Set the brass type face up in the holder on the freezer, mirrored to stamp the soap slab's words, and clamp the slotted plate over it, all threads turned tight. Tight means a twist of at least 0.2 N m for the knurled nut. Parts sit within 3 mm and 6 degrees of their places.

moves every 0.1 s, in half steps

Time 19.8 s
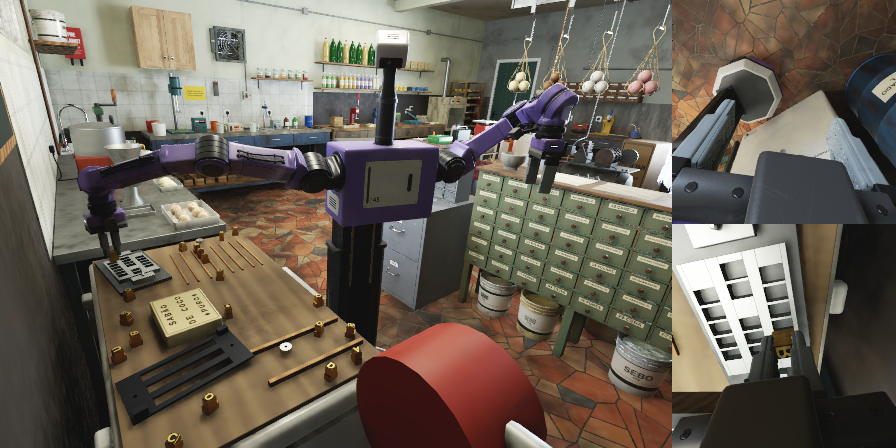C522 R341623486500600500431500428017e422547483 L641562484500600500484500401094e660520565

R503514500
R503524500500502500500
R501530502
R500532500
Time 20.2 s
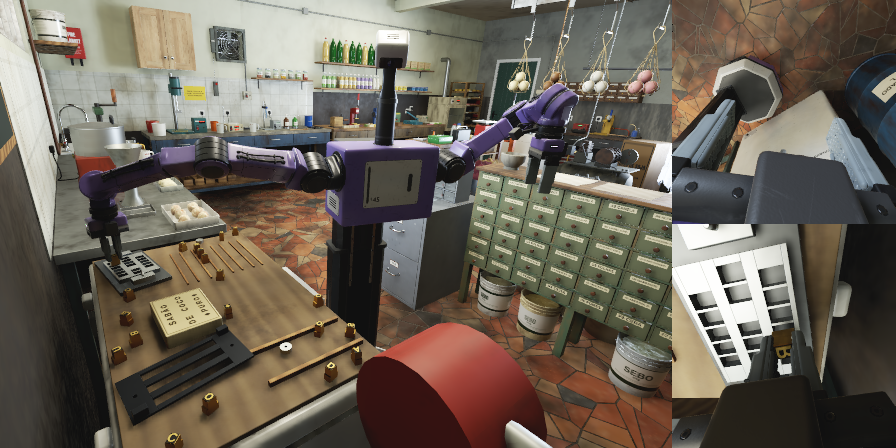C522 R341626486500600500430500428017e422548484 L641562484500600500484500401094e660520565

R500530500
R500526500
R501522502
R502516499
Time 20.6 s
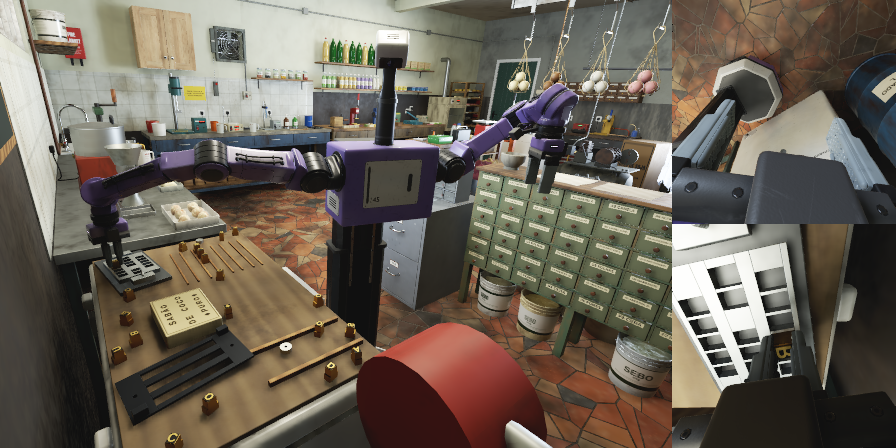C522 R341631486500600500430500428017e421550484 L641562484500600500484500401094e660520565

hold
R500504500500500500510
hold
hold
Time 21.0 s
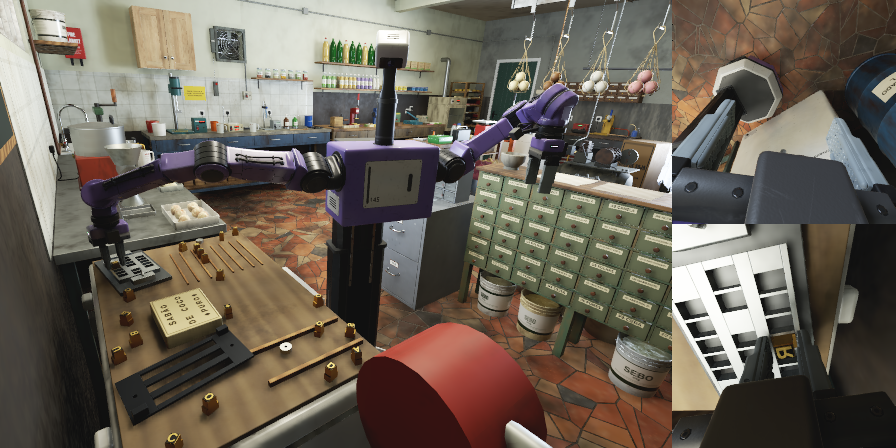C522 R341632486500600500430500428027e421551484 L641562484500600500484500401094e660520565

hold
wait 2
R502476499
R508452497
R538434484500498500500
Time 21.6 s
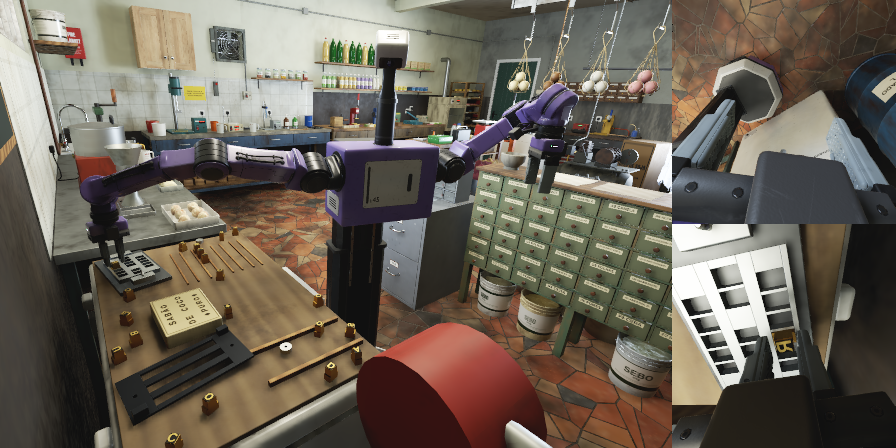C522 R342628486500600500430500428027e421549484 L640562484500600500484500401094e660520565

R578436468500496500500 L503500500
R620454451500492500500e592392422
R648474441500490500500e610400417
R661492436502490499500
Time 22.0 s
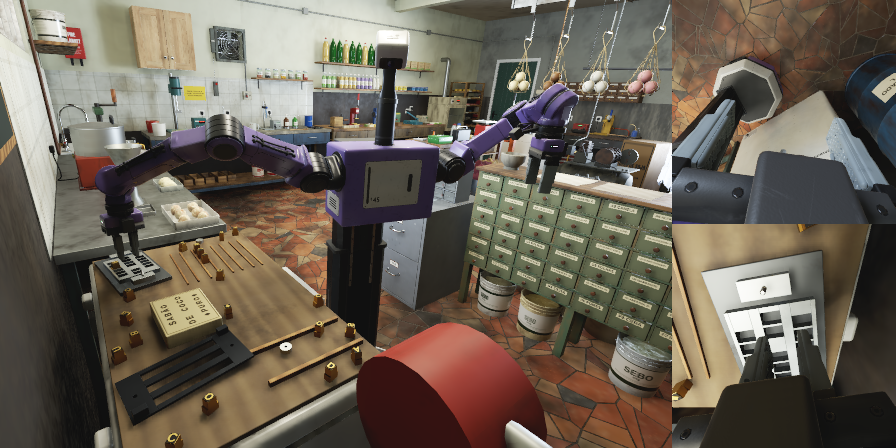C522 R360621479499600499433499426027e434533473 L641562484500600500484500401094e660520565

R663500435502488499513
R663502435502488499500
R664502436500486497500
R666500435500486497500e628448468
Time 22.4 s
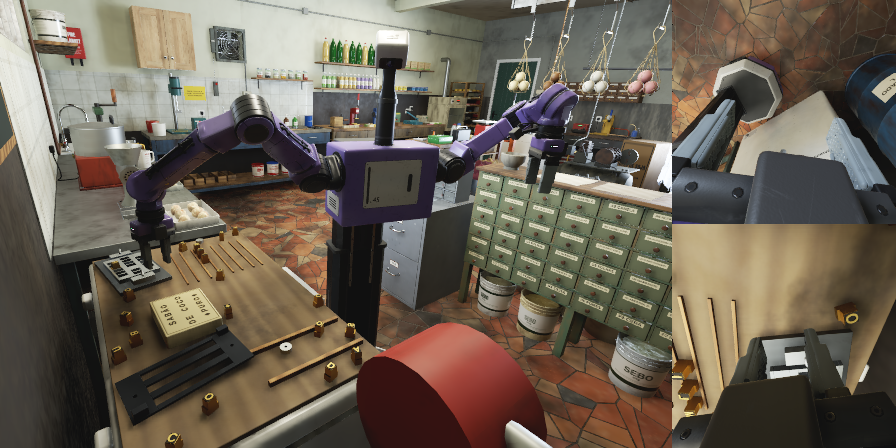C522 R386621468499600499438499421040e454521464 L641562484500600500484500401094e660520565

R664500436500486497500e631458476
R663500435500486497500e634464483
R663502435500486497500e632468494
R664502436502486499500e632472504
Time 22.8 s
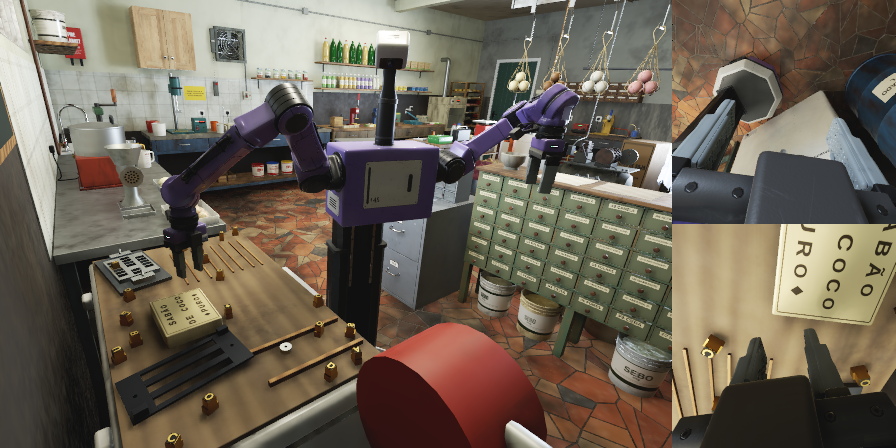C522 R412621457499600500444499417040e475514461 L641562484500600500484500401094e660520565

R663502438502486499500e632478514
R663500438502486499500e631484523
R663500435500486497500e627490531
R663500435499486498500e623494539
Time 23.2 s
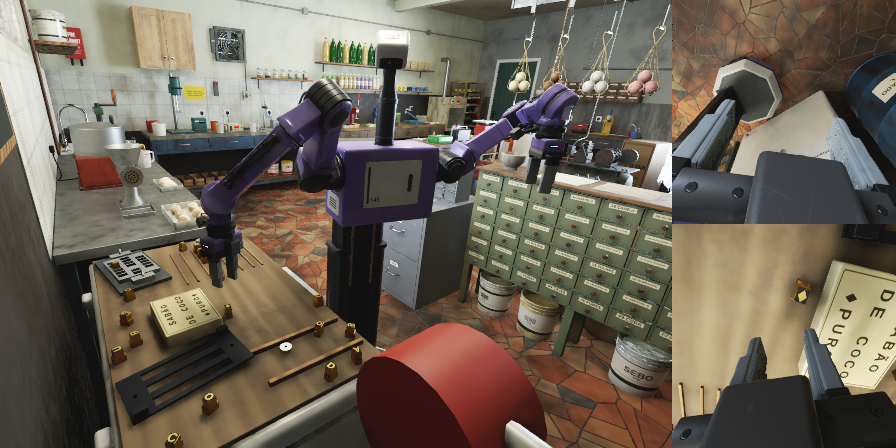C522 R438621447499600500451500413040e497511464 L641562484500600500484500401094e660520565

R663500435499486498500e616500546
R661502436500486497500e595492554
R661502436500486497500e559480561
R663502435500488497500e527468560
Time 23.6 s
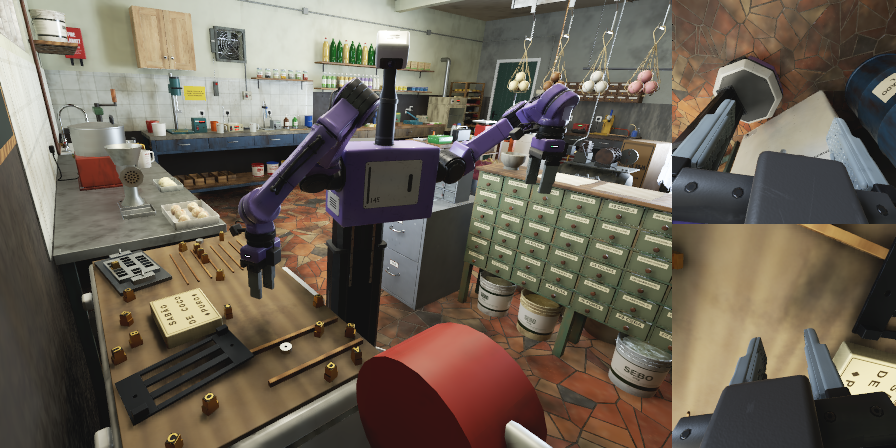C522 R461621438499600500457500410040e514511472 L641562484500600500484500401094e660520565

R660500434499490498500e508466551
R654504436499490498500e497474532
R641510441499492498500e491486514
R612520453e486496495
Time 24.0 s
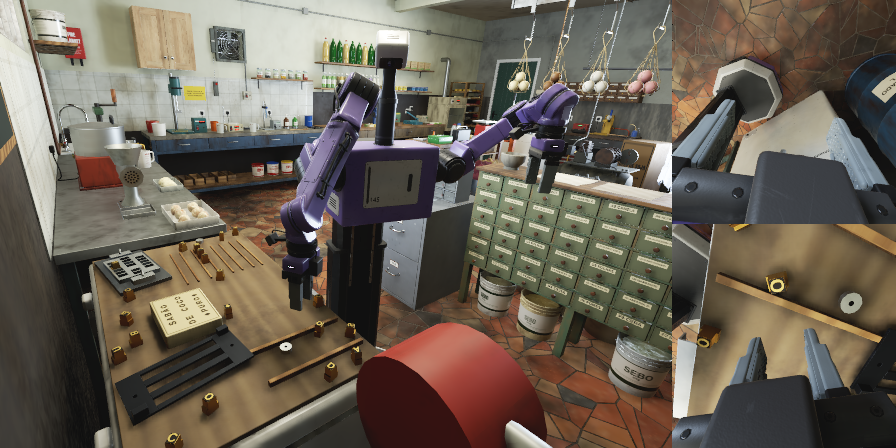C522 R485622428499600501462500407040e515507478 L641562484500600500484500401094e660520565

R578528468499496498500
R543532481
R520532490
R508522497
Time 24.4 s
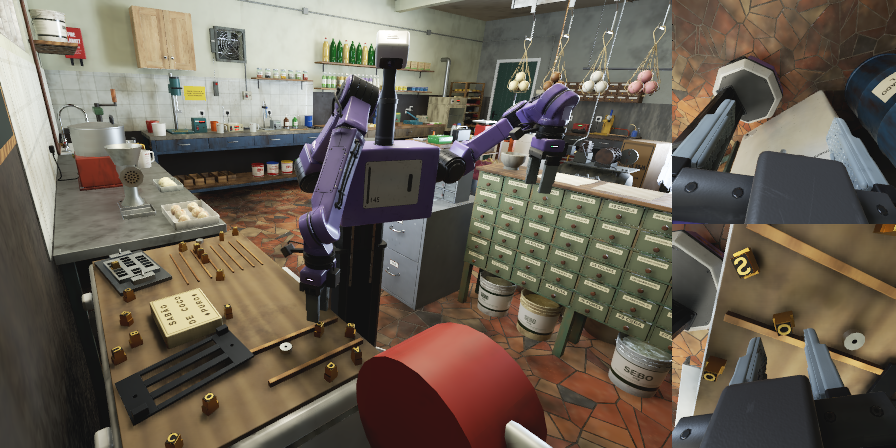C522 R495627424499600500464500407040e515508476 L641562484500600500484500401094e660520565

hold
hold
hold
R497510500499496498494
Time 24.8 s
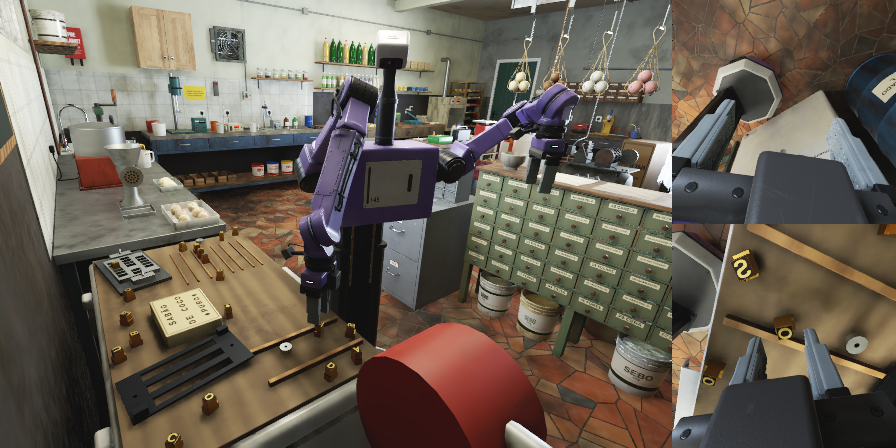C522 R496628424500600500464500407040e515509475 L641562484500600500484500401094e660520565

R496520498499494498488
R496530498
R497532500
R499530498
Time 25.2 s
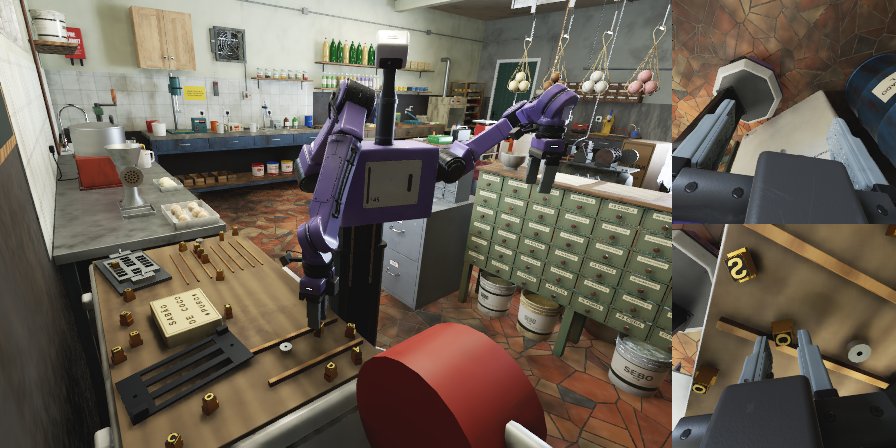C522 R495632424500600500466500406028e513510472 L641562484500600500484500401094e660520565

R500524500
R500516500
hold
R500504500
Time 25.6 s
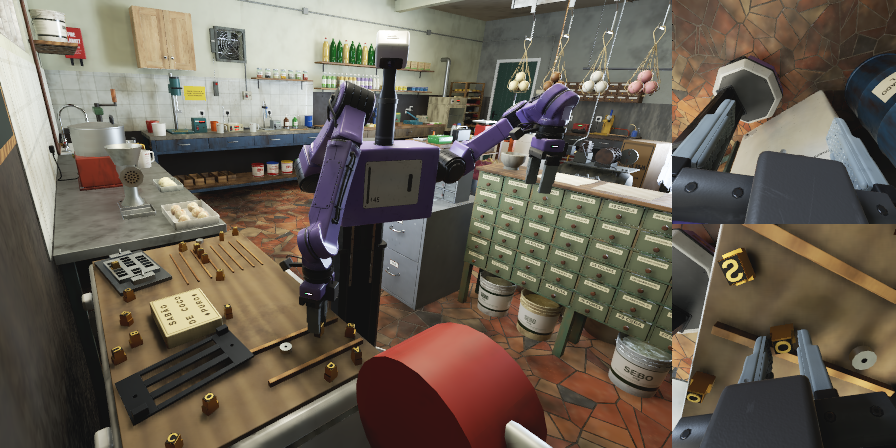C522 R495635424500600500466500406028e512511469 L641562484500600500484500401094e660520565

hold
R500500500500500500472
hold
hold
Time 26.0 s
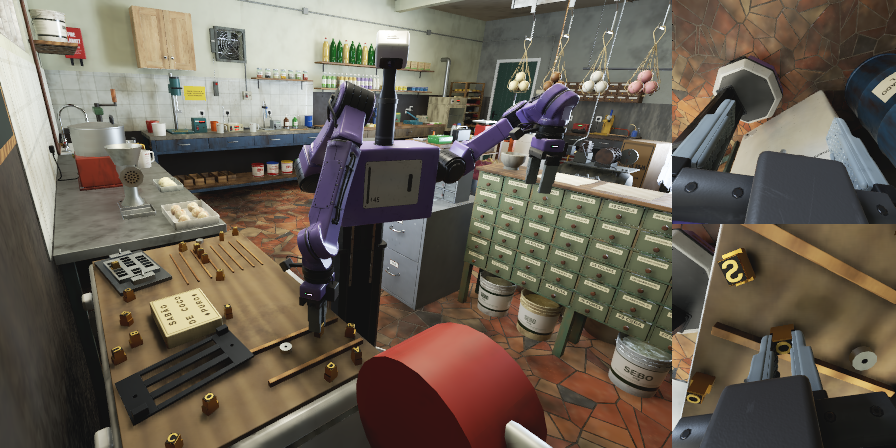C522 R495635424500600500466500406017e512512469 L641562484500600500484500401094e660520565

hold
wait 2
R500476500
R497448502
R483414507e508460558
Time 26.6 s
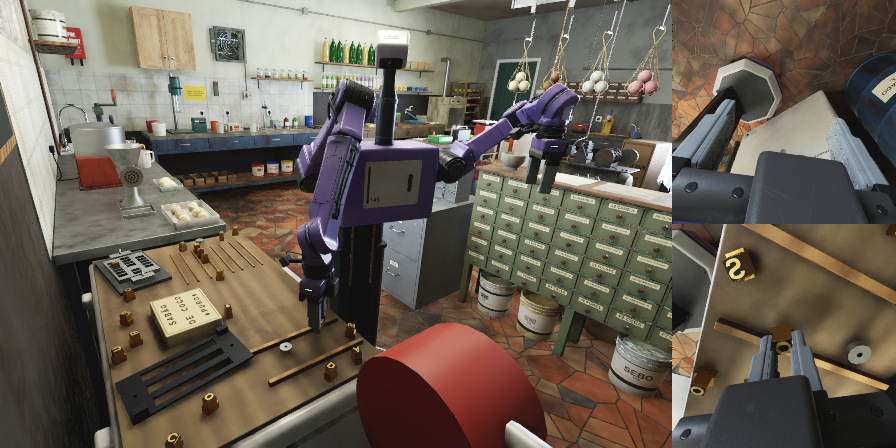C522 R495632424500600500466500406017e512510471 L641562484500600500484500401094e660520565

R463394517500502500500
R423404534500506500500
R385428550501508502500
R357460563503510500500
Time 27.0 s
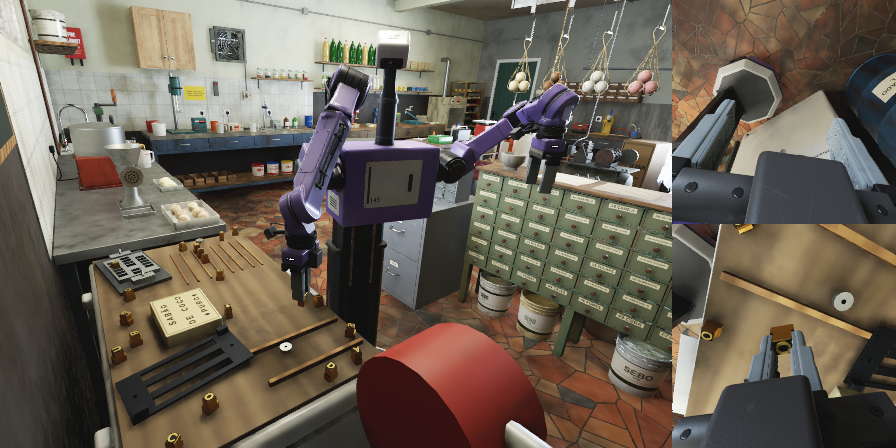C522 R482616429500600499464499407017e509502481 L641562484500600500484500401094e660520565

R344482568503510500500e428474506
R339494569502510499500e422482498
R341500570501512502500
R341500570500512503500
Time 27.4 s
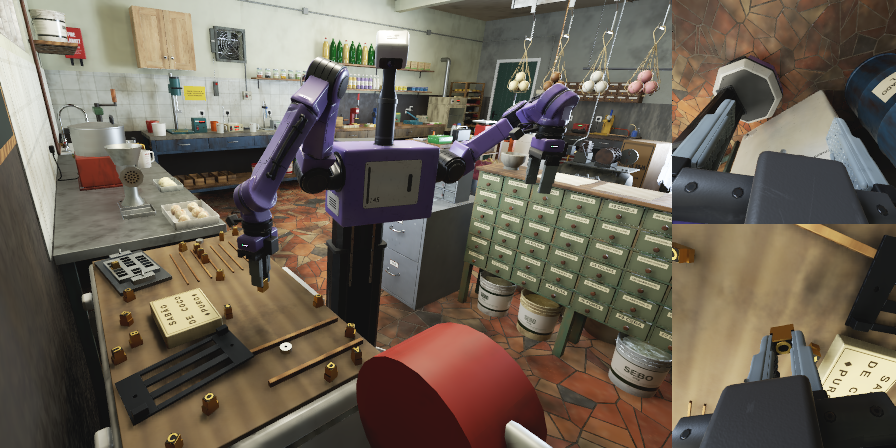C522 R457615440501600500458500409017e496498482 L641562484500600500484500401094e660521565

R341502570500514503500
R338502570501514502500
R338502570501514502500e413512482
R336502571501514502500e419520475
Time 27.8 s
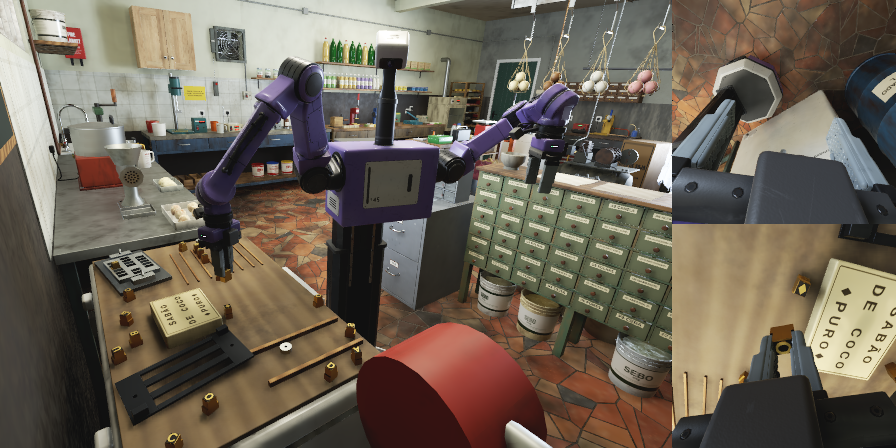C522 R431615451501600499451500413017e481498482 L641562484500600500484499401094e660521565

R339500571501514502500e427530465
R338500570502514503500e417534472
R338500570502516503500e414542474
R336500571501516504500e406548480
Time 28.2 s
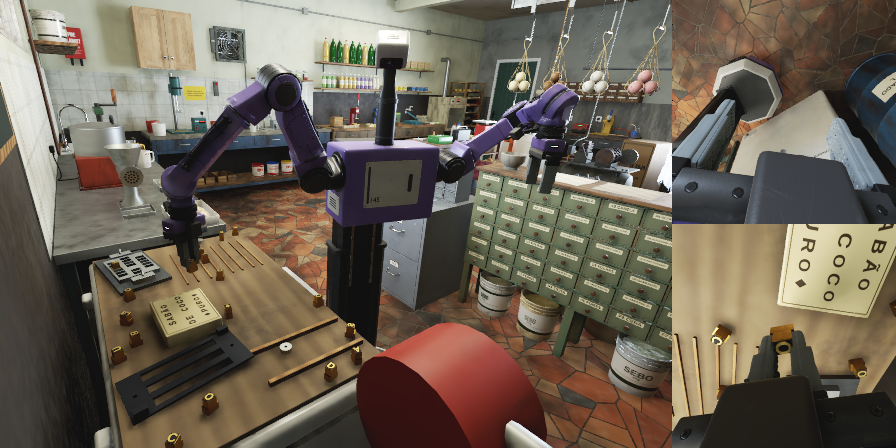C522 R405615462501600500444501417017e467503477 L641562484500600500484500401094e660520565

R336500571500516503500e404556481
R336500571500514503500e399562487
R336500571501512502500e397574491
R336500571501512502500e396582500
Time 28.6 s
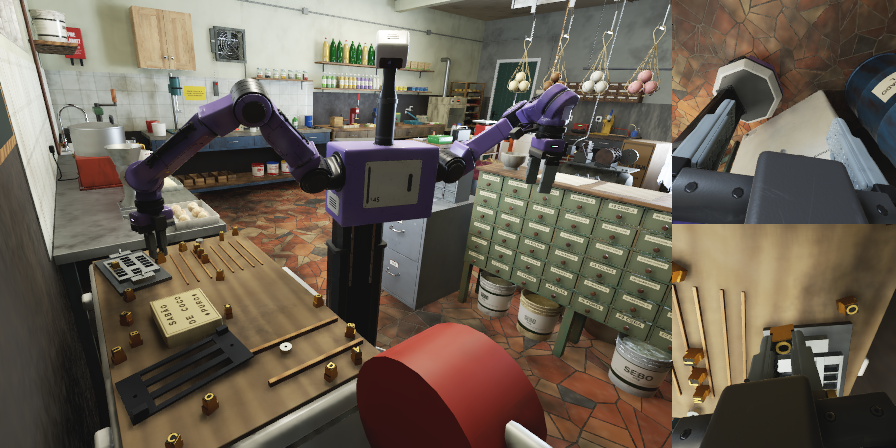C522 R379615473501600500438501422017e451512475 L641562484500600500484499401094e660520565

R335500569501512502500e396594507
R337500568500512503500e394604518
R338500570501510504500e394618531
R347506565501508504500e399632545
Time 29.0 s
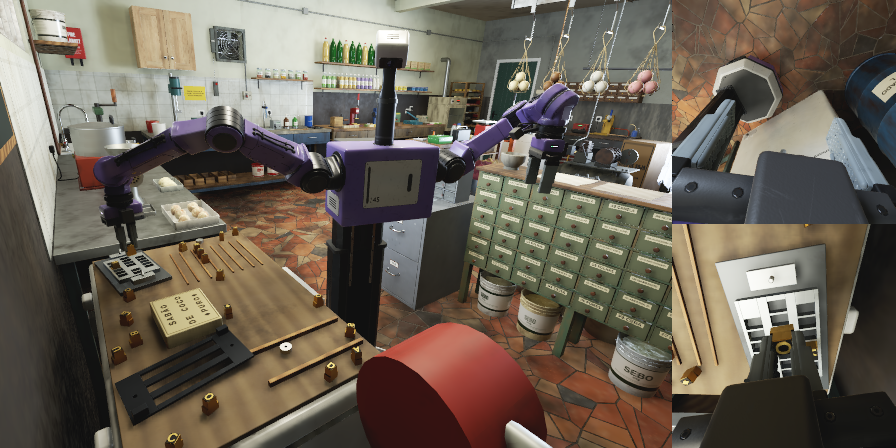C522 R356615482502600500433501426017e433528477 L641562484500600500484500401094e660520565

R364514558501506504500e407642556
R402528539e431626548
R439538525501502502500e455598540
R471540511e476560525
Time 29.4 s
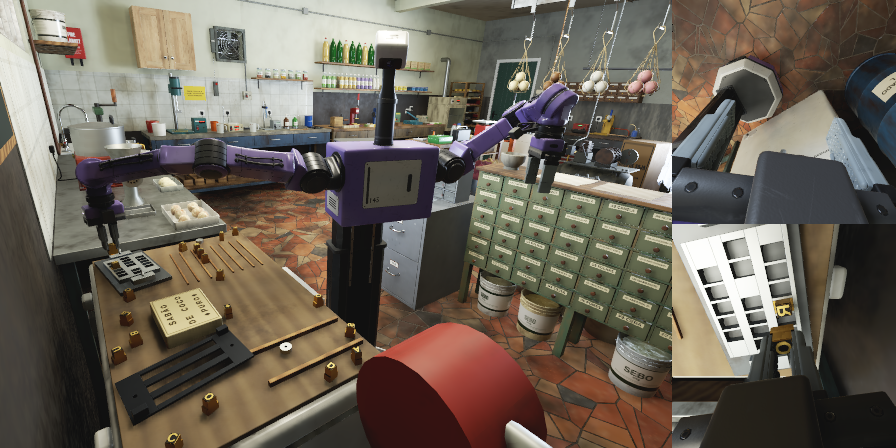C522 R337619490501600500431501428017e421549485 L640561484500600499484499401094e660521565

R488534504e488536514
R496522501
hold
hold
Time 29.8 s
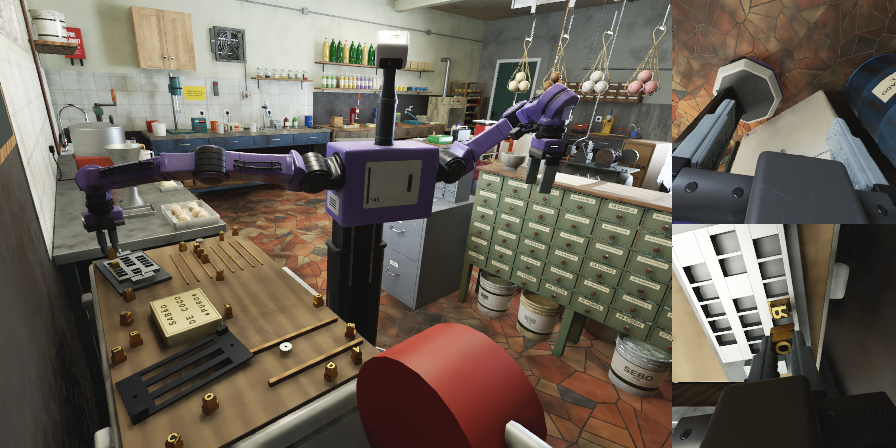C522 R337623491500600500431500428017e419554487 L641562484500600500484500401094e660521565

hold
hold
R503508500
R503518500
R503528500
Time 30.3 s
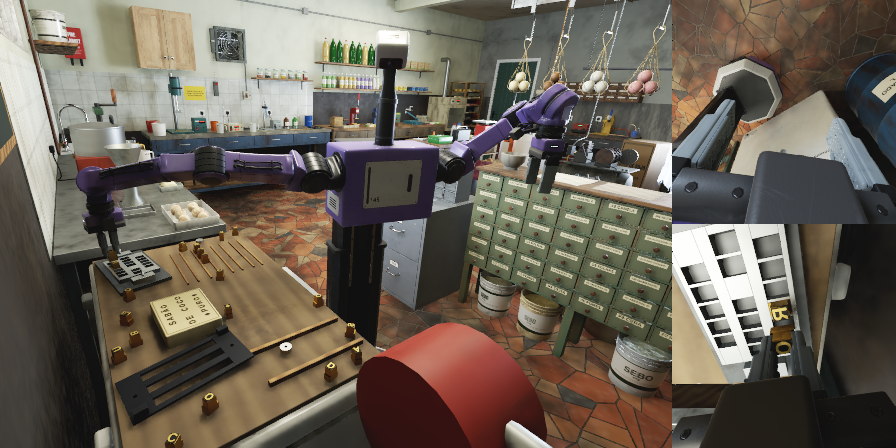C522 R337625491500600500431500428017e419554487 L641562484500600500484500401094e660520565

R500530500
R500530500
R500526500498500501500
R500522500
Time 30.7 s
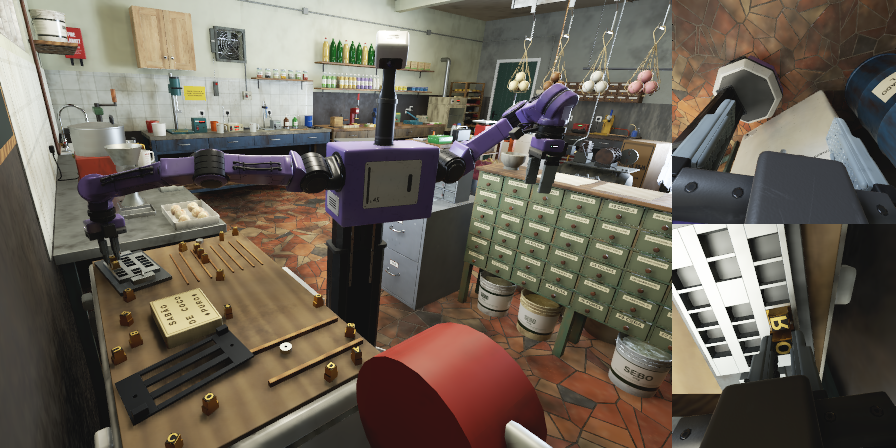C522 R337629491500600500431500428017e419556488 L641562484500600500484500401094e660520565

R501518502
hold
R500508500500500500510
hold
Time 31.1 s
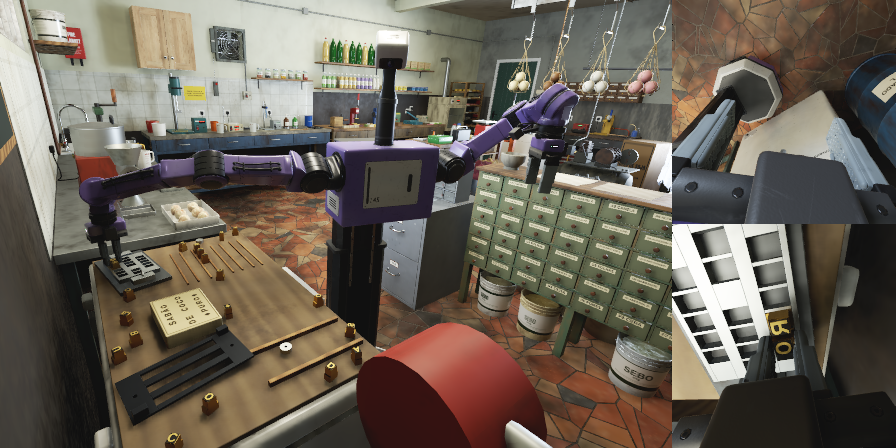C522 R337632491500600500431500428022e418557488 L641562484500600500484500401094e660520565

hold
hold
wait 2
R503476500
R507452500500502500500
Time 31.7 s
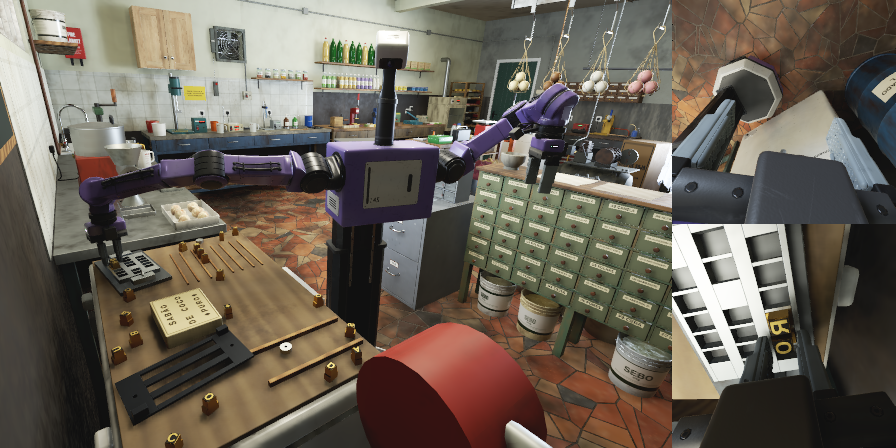C522 R337631491500600500431500428027e418557488 L641562484500600500484500401094e660521565

R536436498500508500500
R574438495500514500513
R616454489500522500500
R649474487502530499500
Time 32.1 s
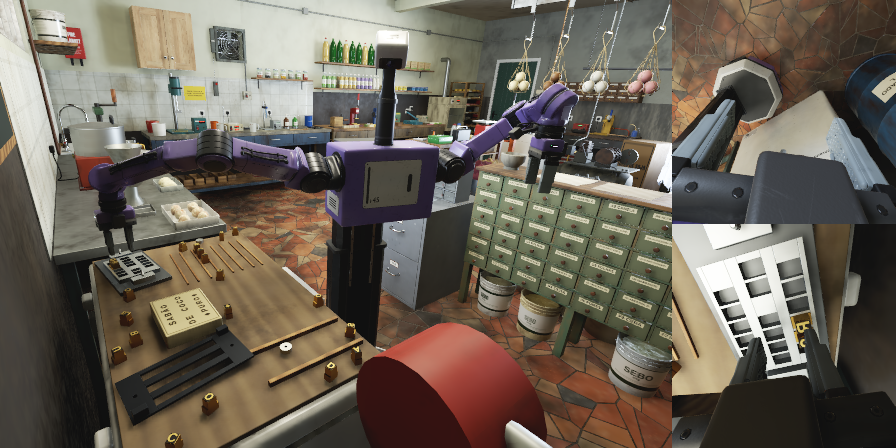C522 R348621490499600499425499434040e425543479 L641562484500600500484500401094e660520565

R670490484500538497500e614402411
R678498486500542497500
R678500486500546497500
R678502488500546497500
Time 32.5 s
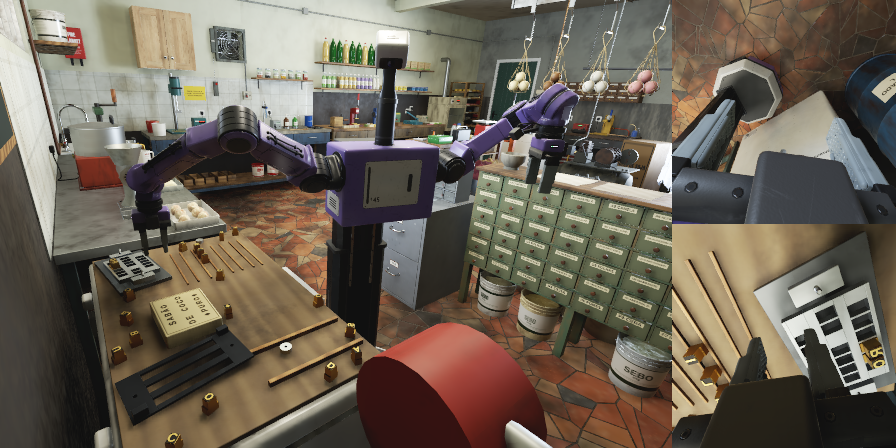C522 R376621487499600499411499454040e444527466 L641562484500600500484500401094e660520565

R678502488500546497500e628448455
R678502488500546497500e633456462
R671504489500542497500e630464471
R659510490500536497500e621468483
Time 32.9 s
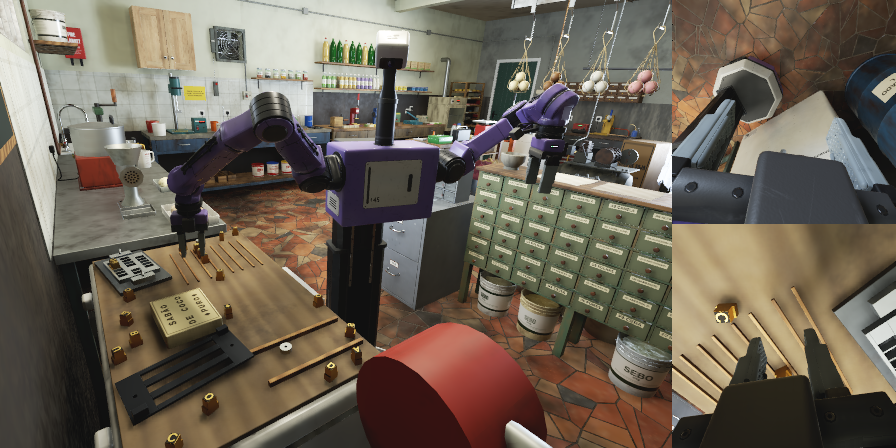C522 R404621485499600499403499477040e466519460 L641562484500600500484500401094e660520565

R628520492500526497500
R592530494500518497500
R555534497
R526534498500506497500
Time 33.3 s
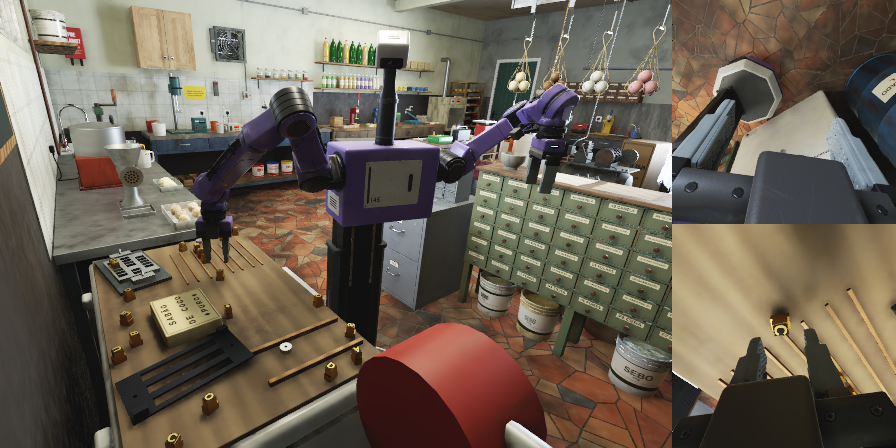C522 R418625485499600500401499486040e478516459 L641562484500600500484500401094e660520565

R509526498
hold
hold
hold
